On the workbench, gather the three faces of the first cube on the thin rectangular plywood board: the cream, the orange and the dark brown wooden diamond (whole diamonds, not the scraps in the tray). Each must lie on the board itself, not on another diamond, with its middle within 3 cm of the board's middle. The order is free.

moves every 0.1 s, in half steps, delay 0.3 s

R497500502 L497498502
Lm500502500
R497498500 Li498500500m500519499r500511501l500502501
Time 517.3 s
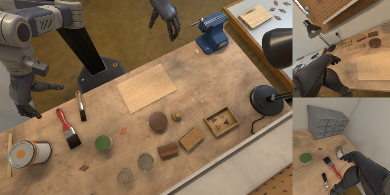C573 R417617285514599500442508419096t515488623i521606624m504606625r487607622l472604602e426610370 L517628364501599487421509561096t515512623i521394624m504394625r487393622l472396602e507627449

R497498500 L497498500i496500500m500544485r500542494l502524507
Li495500500m501554462r502563467l506554496
Lm502540457r503549448l507560468
Li498500500m502516470r502522458l505537455
Lm501504488r501503481l501510466
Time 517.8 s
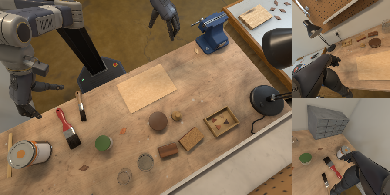C573 R417617285514599500442508419096t515488623i521606624m504606625r487607622l472604602e426610370 L517628365501599487421509561091t515512623i519395624m504418622r487411622l472403606e507627449

Lm500501494l500500486
Lm500500496r500500498l500498495
Rm500498500 Lm500500497r500499496l501499497
Ri498500500m500481499r500489501l500498501
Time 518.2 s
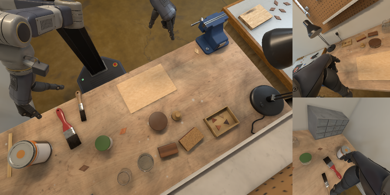C573 R417617285514599500442508419096t515488623i521606624m504606625r487607622l472604602e426610370 L517628364501599487421509561072t515512623i515395624m506456579r490461571l479462566e507627449

Ri496500500m500456485r500458494l502476507 Lr500500498l500500499
Ri495500500m502446462r502437467l506446496 Lr500500499
Rm502460457r503451448l507440468
Ri498500500m502484470l505463455
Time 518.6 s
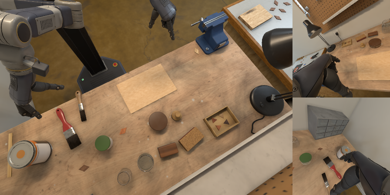C573 R417617285514599500442508419096t515488623i521606624m504600625r487604622l472604603e426610370 L517628364501599487421509561072t515512623i515394624m506456575r490460567l479461560e507627449

Rl501490466
Rm500499494l500500486
Rm500500496r500500495l500501494 Lt500499500i500501500
Rm500500497 L490508487495498504500t500491502i500508502
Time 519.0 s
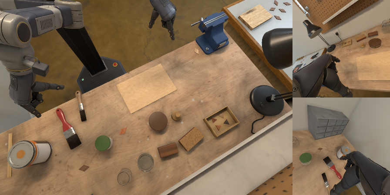C573 R417617285514599500442508419072t515488623i516604624m506544581r490540574l479538576e426610370 L517628364501599487421509561072t515512623i515394624m506457575r490460566l479461560e507627449

Rr500500498 L478520464486496511500t500488501i500512501
Rr500500499 L465536436477494520500t500486499i500515496
L455550409471490524500t500489495i500512493
L448558397468488524500t500489489i501513483e474570445
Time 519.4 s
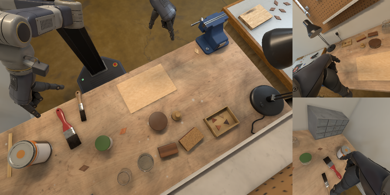C573 R417617285514599500442508419072t515488623i515606624m506544575r490540567l479539560e426610370 L516629363500599485421509561067t515509624i515397625m506457575r490460566l479461560e507628448

L445560393470488523500t501489484i501511486e467570445
L444558395471490522500t501490487i501510491e460568443
L444558395475490516500i500503498e459560441
L445560393480488513500t500497498i500504500e464548435
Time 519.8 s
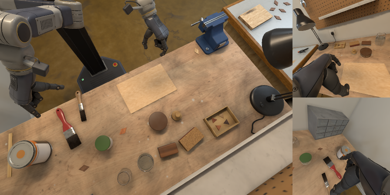C573 R418617285514599500442508419072t515488623i515606624m506544575r490540566l479539560e426610370 L507640344485593465416507553040t515492619i516418616m506457575r490460566l479461560e503641438

L445560393484488509500i500501500e469536428
L445560393489490506500t500495499i501505499m500500498r500500498l500500499e476524421
L445560393495490504500t500496500i500501500m500500499r500500499l501500500e484510412
L447558392500488500500t500496499i500504499m500500499l500500499e489494398
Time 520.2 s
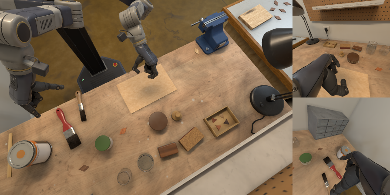C573 R417617285514599500442508419072t515488623i515606624m506544575r490540566l479539560e426610370 L495653320477582448411504545026t516482607i516426608m506457575r490460566l479461560e495654424

L447558392504488499500t501493498i501508497m500500497r500500497l500500497e489482388
L447558392510488497500t500501500i500501500m500500501r500500501l500501500e483472380
L447558392514488495500t500502501i499496502l500500501e470462373
L453548407512490496500i499494502r500500502e463460390
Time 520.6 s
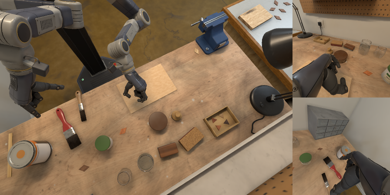C573 R417617285514599500442508419072t515488623i515606624m506544575r490540566l479539560e426610370 L484666295478579443408502538020t516478606i517430607m506456573r490460565l479461559e491656405

L465534434510492497500
L481516462506494498500
L494502485
L499498498500500500500
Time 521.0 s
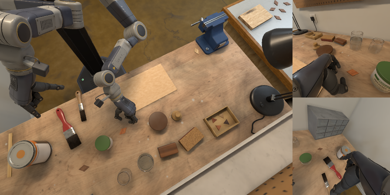C573 R417617285514599500442508419072t515488623i515606624m506544575r490540566l479539560e426610370 L473680273484585450405500531020t517478606i517429608m506457574r490460566l478461559e486649379

hold
hold
hold
hold
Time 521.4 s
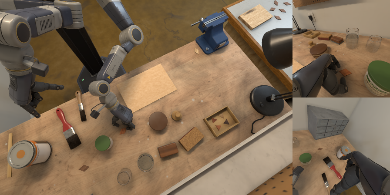C573 R417617285514599500442508419072t515488623i515606624m506544575r490540566l479539560e426610370 L470682268485586452404500529020t517478606i517428608m506457574r490460566l478461559e482646373

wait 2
L499504488
L501510474
L500514477
L499516488
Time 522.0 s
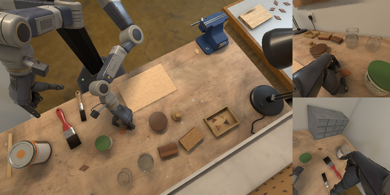C573 R417617285514599500442508419072t515488623i515606624m506544575r490540566l479539560e426610370 L470682268485586452404500529020t517478606i517428608m506457574r490460566l478461559e482646373

L499516496
L498514501
hold
hold
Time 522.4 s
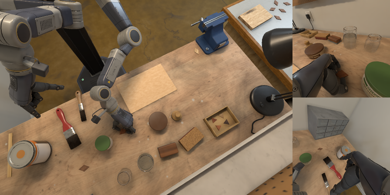C573 R417617285514599500442508419072t515488623i515606624m506544575r490540566l479539560e426610370 L471686263485587452404500529020t517478606i517428608m506456574r490460566l478461559e480645370

L498508501
hold
Lt499496501i500503501
L498504501502498499500t500489501i501510501
L498502501t499498500i500502500m500500499
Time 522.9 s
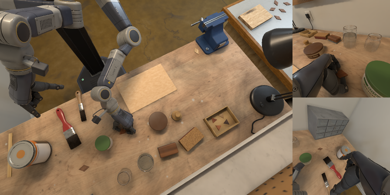C573 R417617285514599500442508419072t515488623i515606624m506544575r490540566l479539560e426610370 L471686263485586452404500529020t517478606i517429607m506457574r490460566l478461559e479645370

L498502501502500499500t500496498i501503498m500500497r500500498l501500498
Lt500495498i501504498r500500497
Lt500495499m500500497r500500497l501500497
Lm500500497r500500497
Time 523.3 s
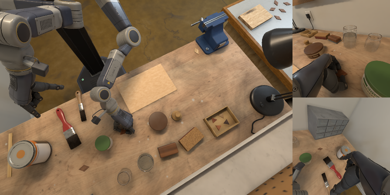C573 R417617285514599500442508419072t515488623i515606624m506544575r490540566l479539560e426610370 L471686263486587452404500529012t518472606i517434607m506457574r490460566l478461559e479645369

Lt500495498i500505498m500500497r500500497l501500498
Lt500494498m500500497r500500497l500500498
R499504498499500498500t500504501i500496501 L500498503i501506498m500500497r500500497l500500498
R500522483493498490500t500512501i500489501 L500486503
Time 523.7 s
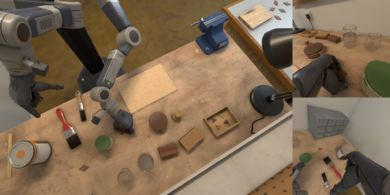C573 R417617285514599500442508419072t515488623i515606624m506544575r490540566l479539560e426610370 L471686263486587452404500529010t518471606i518435607m506456570r490460562l479461556e479645369

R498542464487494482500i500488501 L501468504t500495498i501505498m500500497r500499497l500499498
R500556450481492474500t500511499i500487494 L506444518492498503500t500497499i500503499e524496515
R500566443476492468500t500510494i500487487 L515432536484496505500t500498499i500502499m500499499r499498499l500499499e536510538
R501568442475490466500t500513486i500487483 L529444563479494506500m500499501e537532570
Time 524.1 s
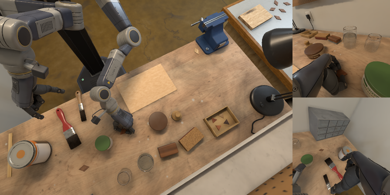C573 R418621282519598496444508418059t515496624i515597625m506544575r490540566l479539560e426612370 L471685263486587452404500529010t518471606i518435607m506456566r490460559l479460554e479645369

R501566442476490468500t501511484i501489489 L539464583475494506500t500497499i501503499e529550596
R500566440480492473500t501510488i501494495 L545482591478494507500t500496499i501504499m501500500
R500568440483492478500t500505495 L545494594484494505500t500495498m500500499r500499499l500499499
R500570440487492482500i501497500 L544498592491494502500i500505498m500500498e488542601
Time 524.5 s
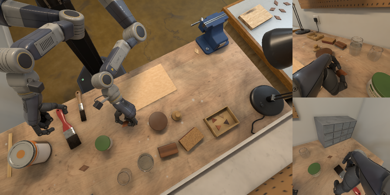C573 R420635269542589483452506413034t516512615i516578610m506544575r490540566l479539560e423622370 L476672273485580441403500526011t518471606i518435607m506455565r490458558l478459552e486648378

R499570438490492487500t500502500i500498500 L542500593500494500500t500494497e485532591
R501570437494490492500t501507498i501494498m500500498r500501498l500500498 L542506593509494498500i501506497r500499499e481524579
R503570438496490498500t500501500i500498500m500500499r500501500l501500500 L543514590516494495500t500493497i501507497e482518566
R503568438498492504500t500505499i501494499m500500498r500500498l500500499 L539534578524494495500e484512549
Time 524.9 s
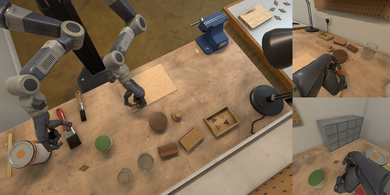C573 R421650255556580477458503409025t516518607i517573608m506544575r490540566l479539560e419633364 L486670293486573433402500521010t518471606i517435608m506455564r490458557l478458552e486659402

R503566438502492509500t500500501i499502501m500500501r500500501l500500501 L531552564526494495500e487506532
R504564435502490513500 L518552541523494498500e494502515
R504560435502490516500 L507542520518496497500
R503552443501492514500t500499500 L500528507t500494498i501506498m500499499
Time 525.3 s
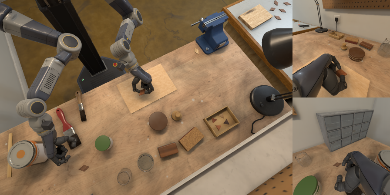C573 R422665241557580480465502406018t516523606i517568607m506544573r490540565l479539559e414639353 L495676312491581442401500516010t518471606i517435608m506455563r490457556l478458551e482664418

R503540453501494512500 L498514504t500496499i501504499
R501520474 Lt500497499i500503499m500500501r500501501l501501501
L500500503m500501503r500501502
Lr500501502l501501502
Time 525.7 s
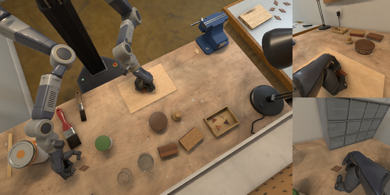C573 R423678228549586486471500404020t517522607i517571608m506544574r490540566l479539560e409639340 L497684316493587451401500514011t517471606i517435608m506455563r490457556l478458551e480665420

Lm500501502
hold
hold
hold
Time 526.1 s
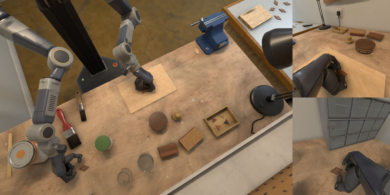C573 R423679226548587486472500404021t517522607i517571608m506544574r490540566l479539560e407638336 L497685316493587451401500514010t517471606i517435608m506456565r490458558l479459553e480665420

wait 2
R510510493 Lt500498499i500502499
R522522483 Lt500501500i500501500
R520526483 Lt500502500i500498500
R511524492 Lt500503500i500497500
R503518498 L498496501t499505501i499494500m500500502r500501502l500500501
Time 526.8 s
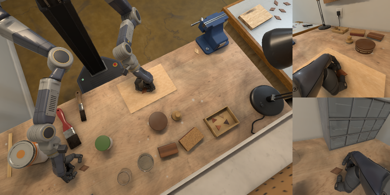C573 R424680225548587486472500404021t516522607i517571608m506544574r490540566l479539560e407638336 L497685316493587451401500514010t517471606i517435608m506456566r490458559l479459553e480665420

R500512503t501504500i501496500 L498492504t499504500m500500505r500502503l500502502
R497506502t501510500i501492500 Lm500500506r500502503l501502503
Rt500503499i500498499m500500499r500500499l500500499 L498498501m500500505r500501503l501502503
Rt499504499i500497499m500500497r500500497l501500497 Lm500500503l500500502
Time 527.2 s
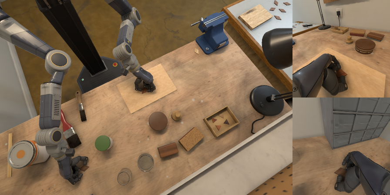C573 R427686222548587486472500404021t516522607i517571608m506544574r490540566l479539560e405638333 L497685316493587451401500514015t517474607i517432608m506456567r490458559l479460554e480665420

R498504501t500504498i501496498 Lr500500502
Rm500500497r500500497l501501497 Lm500500501r500500502l500500501
Rt500505499i501496499m500500497r500500497l501500497 Lr500500502l500500502
Ri501495499m500500497l500500498
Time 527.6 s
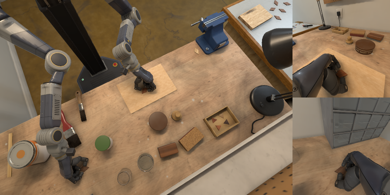C573 R427686222548586486472500404013t518528605i517566607m506544573r490540565l479539559e405638333 L497684316493587451401500514019t516477606i517429608m506456573r490460563l479462557e480665420

Ri500495499m500500497r500500497l500500498 Lr500499501
R497500502t500505498m500500497l500500498 L498496501
R497488502t500506498i501494498m500500497r500501497l500501498e507490500 L500484503
R498468504 L505468506500498500500
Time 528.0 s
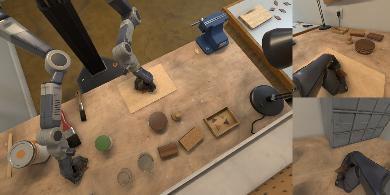C573 R427686222548586486472500404011t518529606i518565607m506544569r490540561l479539555e405638333 L497684316493587451401500514019t516477606i517429608m506456574r490460565l478462559e480665420

R503438508499494496500t500504499i501496499m500500497r499501498l500501499 L520450520494486502500
R509418516496490491500t500502499i500497499m500501499r499501499l500501499 L538442537486472501500t500504500i500496500e498500507
R525408534496486488500r499501500l500501500 L560454557480458500500t500505500e476510525
R543410555498482484500t500503499m500500502r500501501l500500501 L579472576479450498500e454518535
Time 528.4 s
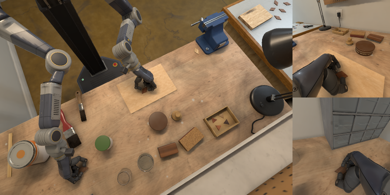C573 R427683222548587486472500404010t518529606i518565607m506544565r491541558l479540553e406637334 L498680317494587451401500513019t516477606i517429608m506456574r490460566l478462559e481664419

R560438577498482484500 L589488583479446496500e447520532
R574472592498482484500t500504498i501496498m501500500 L591498582482446493500e456516521
R579492599499480486500t500505498i501495498r500501499l500501499 L593502581489446496500e478508507
R579498599499480488500m500500498r500501498 L593500581495444496500e506498498
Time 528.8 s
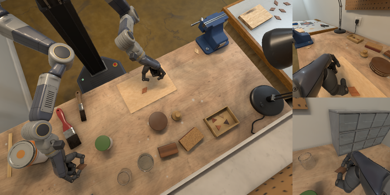C573 R433664230557581489482500402011t518529606i518565608m506545565r490542558l478541552e412633339 L512670328510579440401500484025t516481606i517425608m506456574r490460566l478462559e476667425

R579500599500480490500t500506498i500494498 L590500580499444498500e532488493
R579502599501482492500m500500498l501500499 L590500580504446502500e552480489
R579500599501482494500 L591502582508446507500e564474482
R579500599502480499500t500504499i501496499 L590508580510446513500e569468476
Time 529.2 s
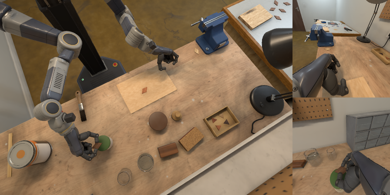C573 R451660251566575497496499400011t518529606i518565607m507545564r490543557l478542552e416636356 L534670346538573443416500445026t516482606i517425608m506456574r490460566l478462559e470669427

R579498599500480500500t500503499i500497499m500500502r500499501l500499501 L587520577510446517500e568462471
R579498599501482502500m500500503r500499502l500499502 L584528572512448519500e566458468
R579500599501482504500 L566528558509456518500e554462469
R579498599499480506500m500500502 L544522542506468515500
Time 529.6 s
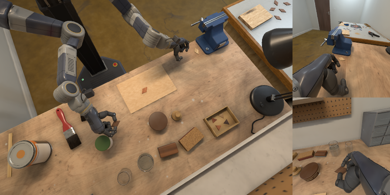C573 R469661273569573507510500401011t518529607i517565608m507545563r490543556l478542551e416639371 L555672365553577465446499416026t516482606i517425608m506456574r490460566l478462559e482664424

R577500600497480510500 L520512523503482508500
R575508597497482512500e502482533
R570532590497482512500e500488523 L497498502500500500500
R561558579495480514500e496502508
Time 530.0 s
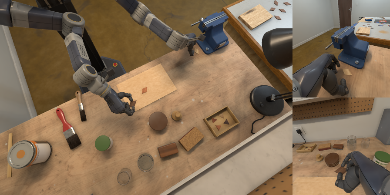C573 R487661296565574516524500403011t518529607i517565608m507545566r490542558l478541553e415638383 L570678379549586488476500403026t516482606i517425608m506456574r490460566l478462559e494656418

R542576556494482515500e495514494 L497498500
R524580532492484513500r500500501l501500501e494518482
R509566516494486509500t500504498i501496498l501500500e497514480
R502544509498490507500i500497498
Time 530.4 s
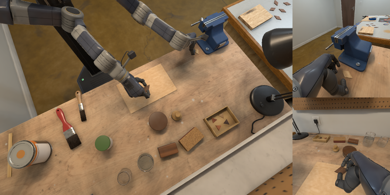C573 R503668316554581522538500408011t518529607i517565608m507545566r490542558l478541553e414636388 L571679380549587490479500402026t516482606i517425608m506456574r490460566l478462559e494655418

R499526506498496504500t500503499
R500512503
R498504501
Rt500504499l500500501
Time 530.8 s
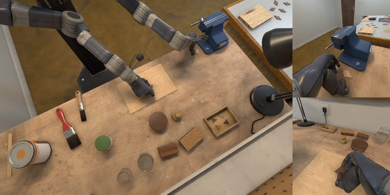C573 R506683321544586524548500412011t518529607i517565608m507545566r490542559l479541553e413639385 L571679379549587490479500402026t516482606i517425608m506456574r490460566l478462559e494655418

Rr500500499l500500501
Rt501505498i501496498m500500499l500500499
R498498501t500506498i501495498m500500498r500501498l500501498
Rm500500497r500501498
hold
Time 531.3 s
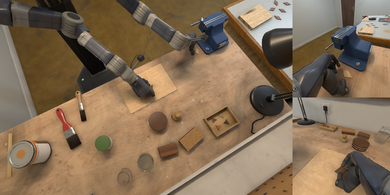C573 R507685321544587524548500412011t518529606i518565607m507545566r490542559l479541554e413640384 L571679380549587490479500402026t516482606i517425608m506456574r490460566l478462559e494655418

Rr499500499l500500499
Rt500505498 L498498501
Rt500502499i500498499r500500499 L510508500500496500500
Rt500499500i500501500r501500500l500500501 L524520499500494500500
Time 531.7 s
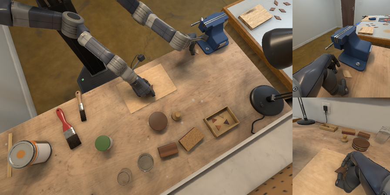C573 R507685321544587524548500412011t518529606i518565607m507545563r490543557l478542552e413639385 L571679379549587490479500402026t516482606i517425608m506456574r490460566l478462559e494655418

Rt500498500i500502500 L524526499500496500500
Rt500496501i500504500r500500501 L516526501
Rt499495500i499505500 L506520501
R496496501 L501514502t500497500i500503500
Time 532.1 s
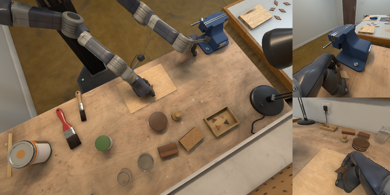C573 R507685321544587524548500412011t518529606i518565607m507544563r490543556l478542552e413639385 L575682379549587491482500402026t516482606i517425608m506456574r490460566l478462559e496654416

Rt500497500 L498506501t501489500i501511500
Rt500498500m500499503r500500502l501500501 L496502501t501488500i501512500
Rt500499500m500500506r500500503l501498503 Li501507500
Rm500499507r500498506l500499502 Li501505500
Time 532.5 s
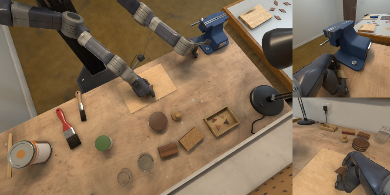C573 R506684321544587524548500412019t517524606i517570607m507544563r490543557l478542552e413639385 L577686379549587491482500402023t517480606i517427608m506456574r490460566l478462559e496654415

Rm499500506l501498503 Lt498505499i500502499
Rm499500505r500500502l501498503 Lt499503499i501505498m500500498r500500499l501499499
Rr500500502 Lt499500498i501506497m500500497r500500497l501499497
Rm500500502l500500502 Lt500496499i501507498m500500497
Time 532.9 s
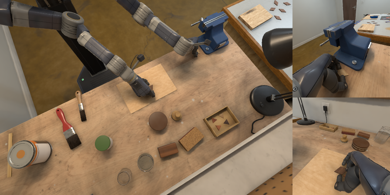C573 R506684321544587524548500412020t517523606i517571607m507543570r490541562l478540555e413639385 L577686379549587491482500402011t518472607i518436609m506456574r490460566l478462559e496654415

L497500500t500495499m500500497r500500497l501500497
Rr500499501l500500501 Li501507497m500500497r500500497
Rr500499501l500500501 Lm500500497l500500498
Lm500500497r500500497l500500498
